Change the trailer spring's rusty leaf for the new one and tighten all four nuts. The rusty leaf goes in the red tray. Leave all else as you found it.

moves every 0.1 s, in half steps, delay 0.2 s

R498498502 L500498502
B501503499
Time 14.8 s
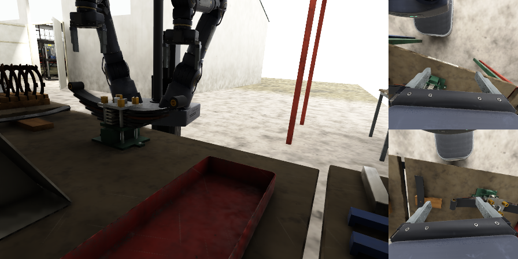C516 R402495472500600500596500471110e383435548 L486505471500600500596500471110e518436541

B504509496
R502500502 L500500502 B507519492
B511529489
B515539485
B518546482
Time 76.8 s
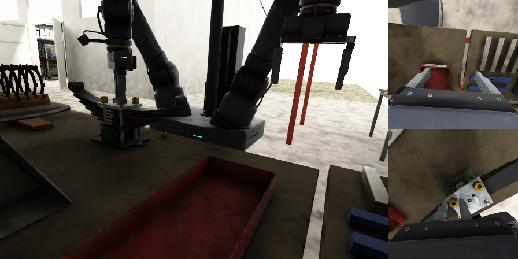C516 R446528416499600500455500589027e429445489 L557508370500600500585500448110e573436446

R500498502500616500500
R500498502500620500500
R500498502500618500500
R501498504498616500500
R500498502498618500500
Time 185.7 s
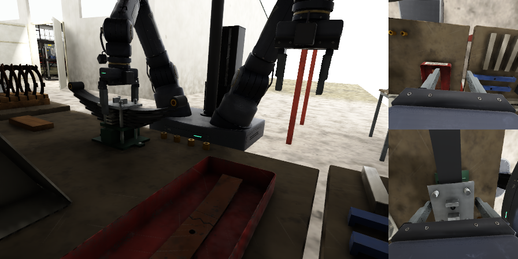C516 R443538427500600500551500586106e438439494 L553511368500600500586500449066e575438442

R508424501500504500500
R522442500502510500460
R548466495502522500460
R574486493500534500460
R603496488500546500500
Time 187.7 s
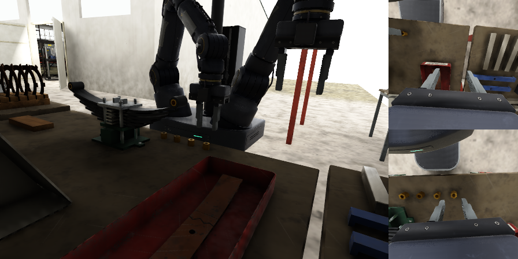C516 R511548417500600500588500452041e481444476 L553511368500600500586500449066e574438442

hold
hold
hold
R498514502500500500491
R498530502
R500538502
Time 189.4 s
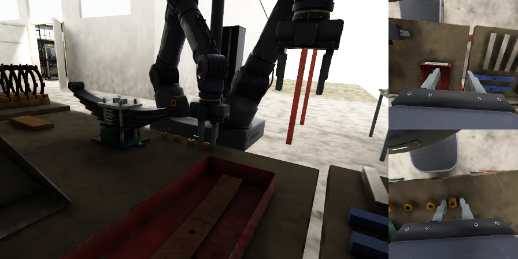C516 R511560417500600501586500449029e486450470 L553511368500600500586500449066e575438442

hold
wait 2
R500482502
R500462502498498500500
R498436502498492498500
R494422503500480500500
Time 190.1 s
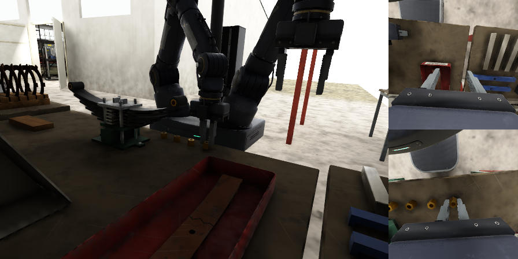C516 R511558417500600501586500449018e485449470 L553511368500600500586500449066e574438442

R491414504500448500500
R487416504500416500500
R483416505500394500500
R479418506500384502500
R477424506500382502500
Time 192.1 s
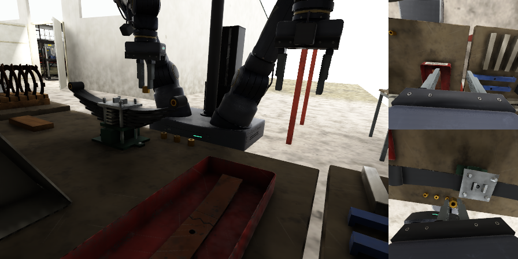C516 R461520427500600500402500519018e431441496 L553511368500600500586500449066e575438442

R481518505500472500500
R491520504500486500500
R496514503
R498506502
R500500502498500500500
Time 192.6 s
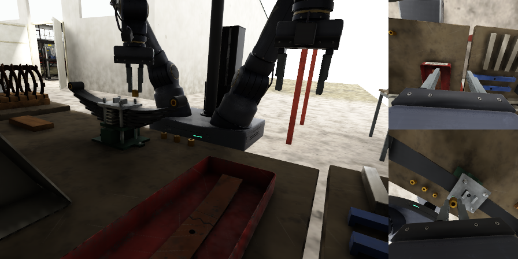C516 R454524429500600500401500487018e427442499 L553511368500600500586500449066e575438442

hold
hold
hold
R498504502
R498508502
R498510502
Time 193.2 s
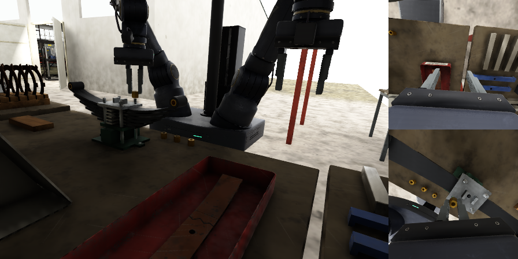C516 R454524429500600499401500487018e427442499 L553511368500600500586500449066e575438442

R500510502
R500510502
R500510502
hold
hold
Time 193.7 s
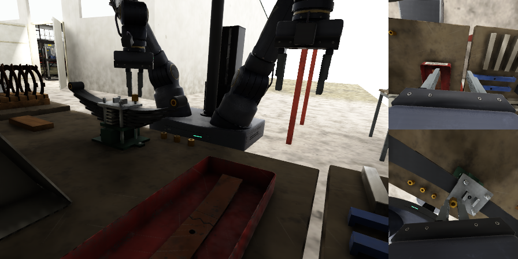C516 R454527429500600500401500487018e426443498 L553511368500600500586500449066e574438442

R498502502500526500500
R498502502500556500500
R498502502500590500500
R498502502500614500500
R500502502500626500500
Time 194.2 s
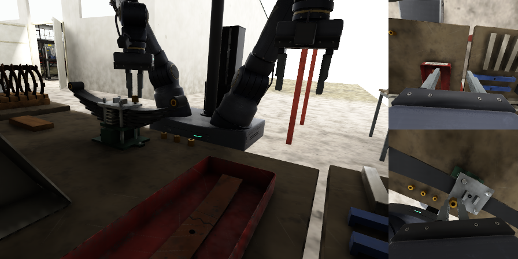C516 R454528429500600499400500504018e427442498 L553511368500600500586500449066e575438442

R500502502500630500500
R500502502500630500500
R500502502500628500500
R500502502500628500500
R500502502500628500500
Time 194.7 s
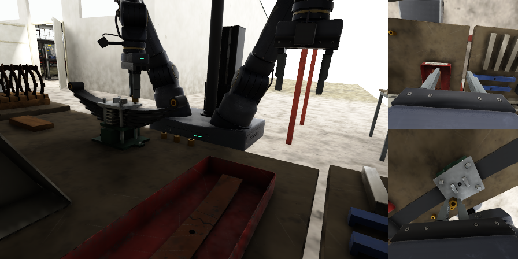C516 R454528429500600500454500589018e433439498 L553511368500600500586500449066e574438442

R500502502500630500500
R500502502500630500500
R500502502500630500500
R500502500500628500500
R500502500500628500500
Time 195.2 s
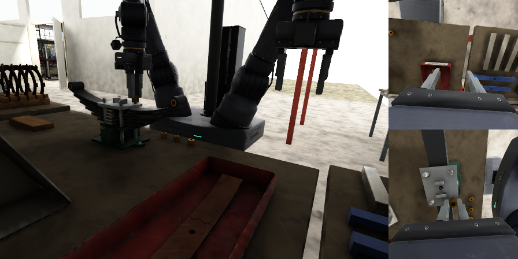C516 R454528429500600500560500580018e438437499 L553511368500600500586500449066e574438442

R500502500500630500500
R500502500500626500500e528492499
R500502500498628500500
R500502500498630500500
R500502500500626500500
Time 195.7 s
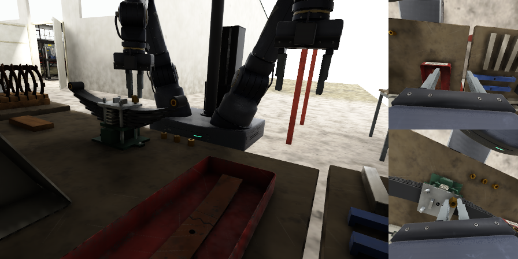C516 R454528429500600501598500482018e444436499 L553511368500600500586500449066e574438442

R498502500500628500500
R498502500500628500500
R498502500498628500500
R498502500498628502500
R498502500500630502500
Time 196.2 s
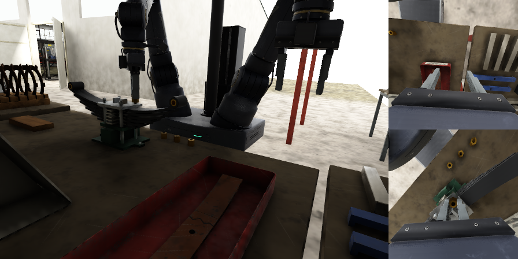C516 R454528429501600500526500403018e450434499 L553511368500600500586500449066e575438442

R498502502500628500500
R498502502500630500500
R498502502500624500500
R498500502500606500500
R498500502500580502510
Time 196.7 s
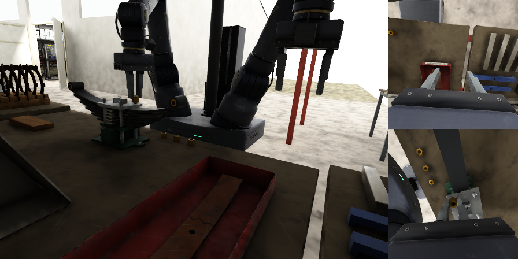C516 R454528429501600500425500434018e457433498 L553511368500600500586500449066e574438442

R498500502500544502509
R498498502
hold
hold
hold
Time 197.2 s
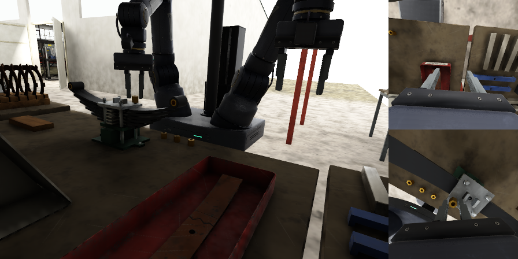C516 R454528429500600500401500487027e462433498 L553511368500600500586500449066e574438442

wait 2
R500500502500474500500
R503500504500446498500
R501498504500412498500
R498498502498388500500
R498498502498378500500
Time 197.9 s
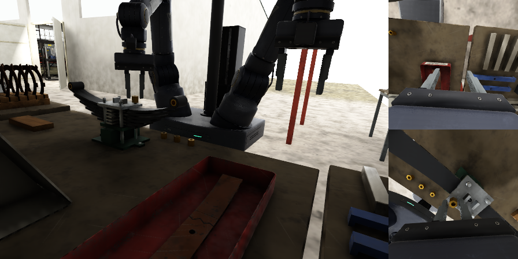C516 R454528429500600500405500469027e461433498 L553511368500600500586500449066e575438442

R500500502500372500500
R500498502500374500500
R500498502500376500500
R501498504500376500500
R500500502500372500500
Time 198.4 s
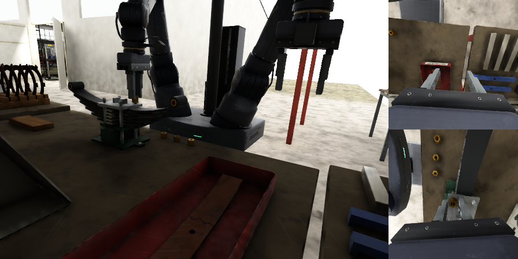C516 R454528429500600500480500402027e452434499 L553511368500600500586500449066e575438442

R498500502500372500500
R498500502500374500500
R499498504500374500500
R500498502500374500500
R500500502500372500500
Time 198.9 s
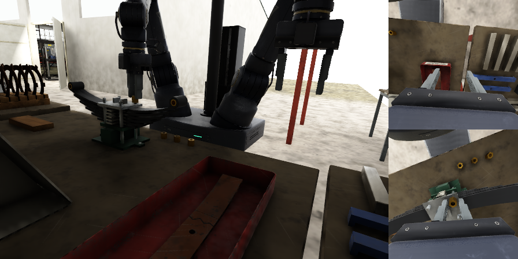C516 R454528429500600500579500439027e446435499 L553511368500600500586500449066e575438442

R500500502500372500500
R499500504500374500500
R498498502500376500500
R500498502500374500500
R500500502500372500500
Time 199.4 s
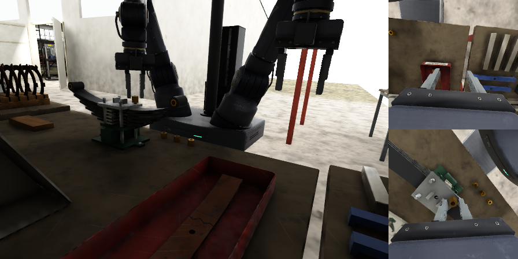C516 R454528429500600500590500544027e440437499 L553511368500600500586500449066e575438442

R500500502500372500500e486506499
R500500502500376500500
R500498502500374500500
R498498502500372500500
R498498502498372500500
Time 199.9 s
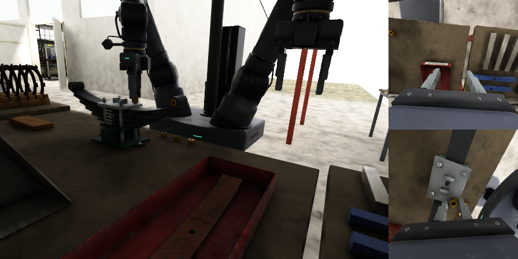C516 R454528429500600500500500600027e435438498 L553511368500600500586500449066e575438442

R500500502498374500500
R500500502500372500500
R500500502500376500485
R500498502500400500500
R501498504500422500500
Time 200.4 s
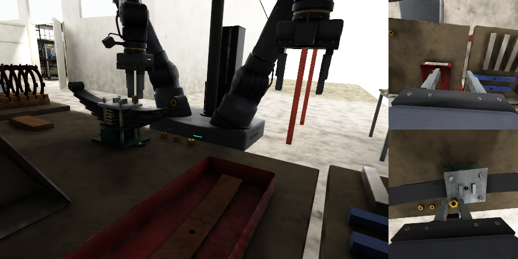C516 R454528429500600500409500542027e430441498 L553511368500600500586500449066e575438442

R500498502500458500500
R500500502500488498500
R500500502500524498500
R500500502500554500493
R500500502500588500504
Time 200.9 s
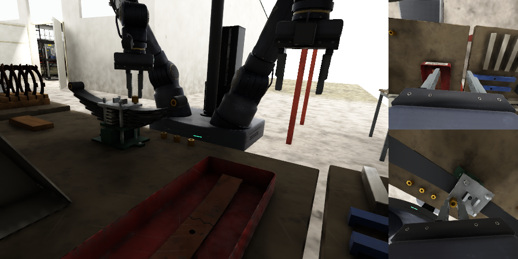C516 R454528429500600500401500488018e426443497 L553511368500600500586500449066e575438442

R500500502500614500500
R500500502500624500500
R500500502500624500500
R500500502500628500500
R500500502500626500500
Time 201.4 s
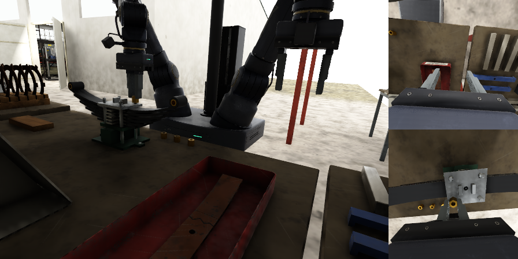C516 R454528429500600500421500561018e430441498 L553511368500600500586500449066e574438442

R502500502500626500500
R502500502500628500500
R502500502500626500500
R502500502500626500500
R502500502500628500500
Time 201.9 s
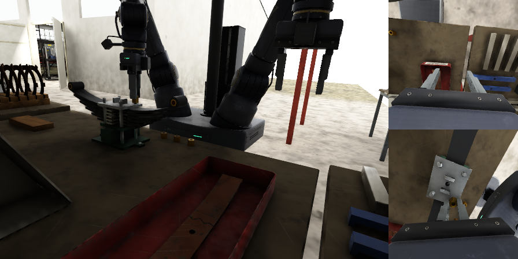C516 R454528429500600500520500598018e436438498 L553511368500600500586500449066e574438442

R502500502500628500500
R502500502500626500500
R502500502500624500500
R500500502500626500500
R500500502500626500500
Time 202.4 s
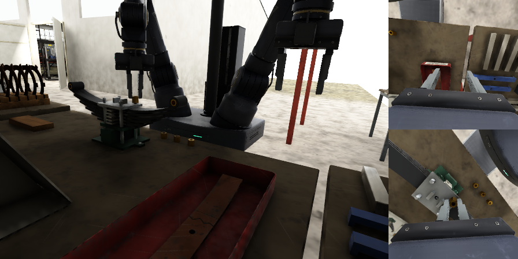C516 R454528429500600500597500524018e441436499 L553511368500600500586500449066e575438442

R500500502500626500500e528492499
R500500502500626500500
R500500502500628500500
R500500502500628500500
R500500502500626500500
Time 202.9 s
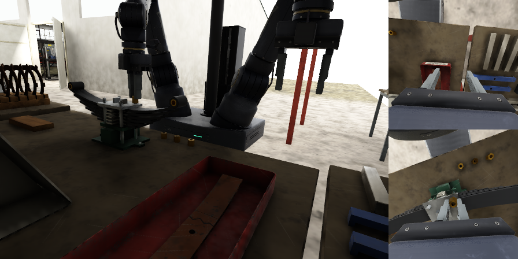C516 R454528429500600500565500424018e448435499 L553511368500600500586500449066e575438442

R500500502500626500500
R500500502500626500500
R500500502500628500500
R500500502500626500500
R500500502500622500500
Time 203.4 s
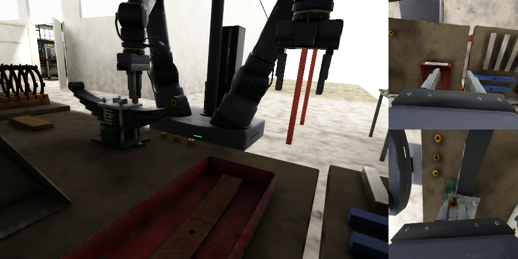C516 R454528429501600500460500408018e454434499 L553511368500600500586500449066e574438442

R500500502500602500500
R500498502500576500510
R500498502500544500509
R500496502
hold
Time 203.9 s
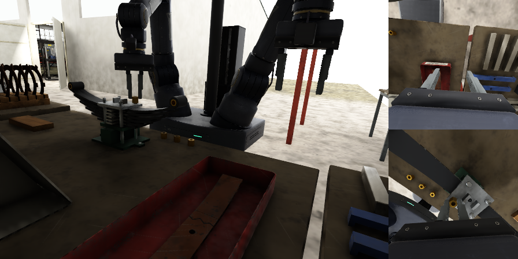C516 R454528429500600499402500480018e461433498 L553511368500600500586500449066e574438442

hold
hold
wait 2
R500498502500474500500
R500498502500444500500
R498500502500410500500
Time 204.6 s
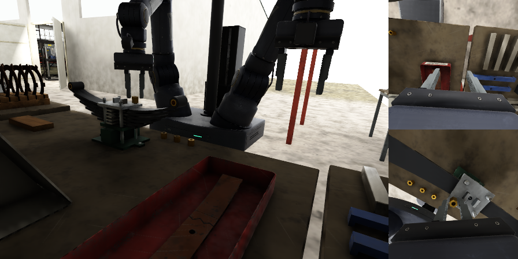C516 R454528429500600499401500487027e462433498 L553511368500600500586500449066e575438442

R499500504500388500500
R499500504500376500500
R501498504500376500500
R500498502500372500500
R500498502500372500500
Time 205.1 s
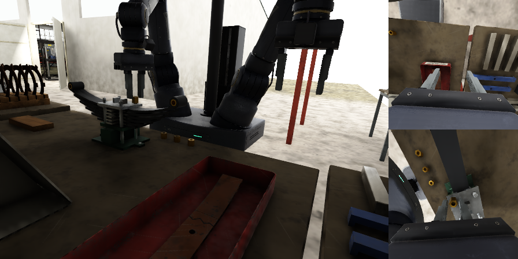C516 R454528429500600500439500421027e456433498 L553511368500600500586500449066e575438442

R498500502500374500500
R498500502500374498500
R500498502500372498500
R500498502500372500500
R500498502500372500500
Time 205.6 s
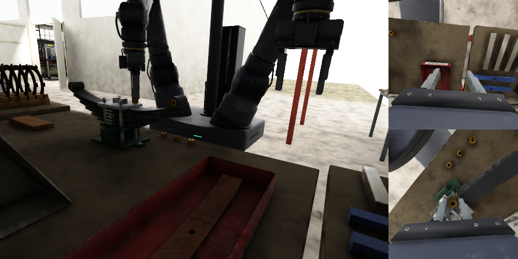C516 R454528429500600500544500410027e448434499 L553511368500600500586500449066e575438442

R499500504500374500500
R498500502500374500500
R500500502500374500500
R500498502500374500500
R498498502500372500500
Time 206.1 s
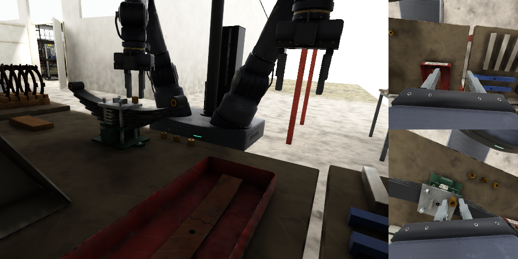C516 R454528429500600500600500501027e442436499 L553511368500600500586500449066e575438442

R498500502500372500500
R500500502500372500500e486506499
R501500504500372500500
R501498504500372500500
R498498502500372498500
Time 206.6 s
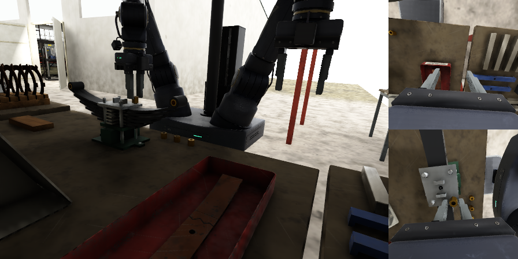C516 R454528429500600500543500590027e437438498 L553511368500600500586500449066e575438442

R500498502500374498500
R500500502500374500500
R500500502498372500500
R500500502500374500500
R498498502500376500485
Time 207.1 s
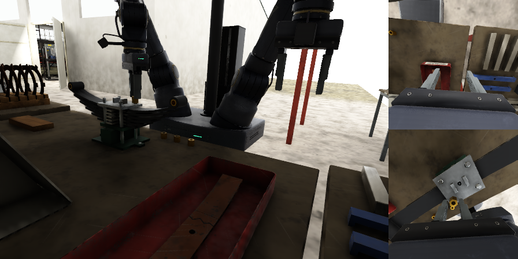C516 R454528429500600500437500578027e432440498 L553511368500600500586500449066e575438442

R500498502500398500500
R500498502500424498500
R500500502500456500500
R498500502500490500500
R500500502500524500500
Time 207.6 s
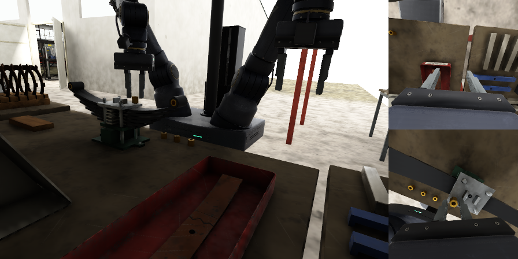C516 R454528429500600500400500493027e427443497 L553511368500600500586500449066e574438442

R500500502500554500500
R500500502498588500493
R500500502500614500504
R500500502500622500500
R500500502500628500500
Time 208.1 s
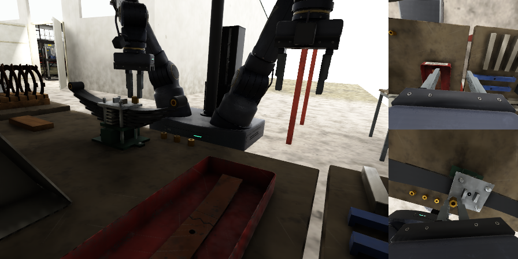C516 R454528429500600500403500522018e428442498 L553511368500600500586500449066e574438442

R500500502500628500500
R502500502500624500500
R502500502500628500500
R502500502500630500500
R502500502500626500500
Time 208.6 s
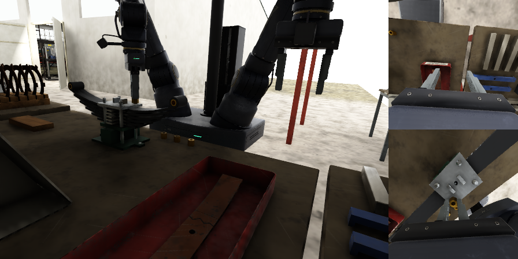C516 R454528429500600500475500597018e434439498 L553511368500600500586500449066e575438442

R502500502500626500500
R502500502500626500500
R502500502500630500500
R502500502500624500500
R502500502500628500500
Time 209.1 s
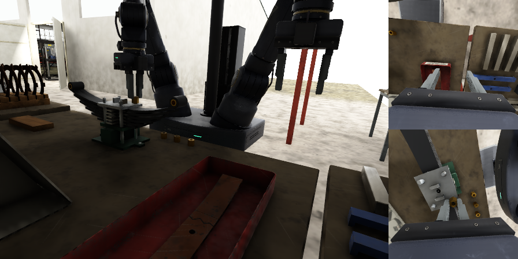C516 R454528429500600500577500564018e439437499 L553511368500600500586500449066e574438442

R502500502500626500500e528492499
R500500500500626500500
R500500500500624500500
R500500500500628500500
R500500500500626500500
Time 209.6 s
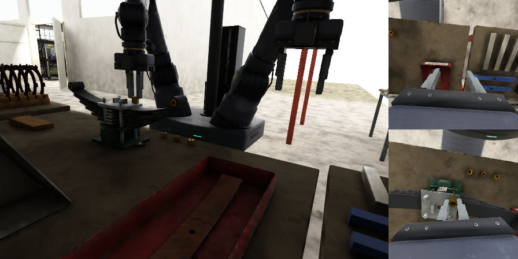C516 R454528429500600500592500460018e445435499 L553511368500600500586500449066e575438442

R500500502500628500500
R500500502500626500500
R500500502500628500500
R500500502500628502500
R500500502500626502500
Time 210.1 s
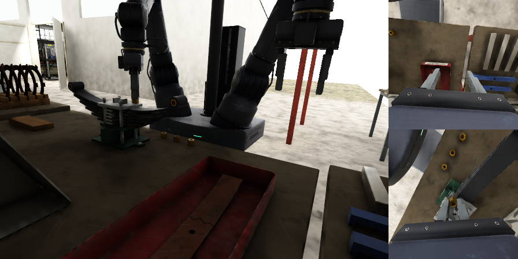C516 R454528429501600500504500400018e451434499 L553511368500600500586500449066e575438442

R500500502500626500500
R500500502500624500500
R500500502500604500500
R500500502500576500510
R500498502500544500509
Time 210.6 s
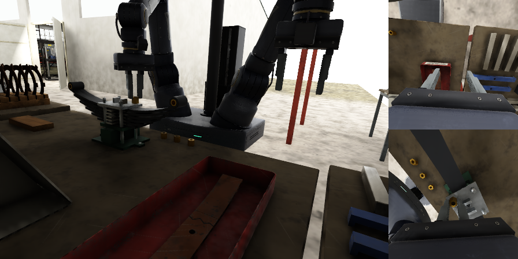C516 R454528429500600500412500453018e459433498 L553511368500600500586500449066e575438442

R500496502
hold
hold
hold
hold
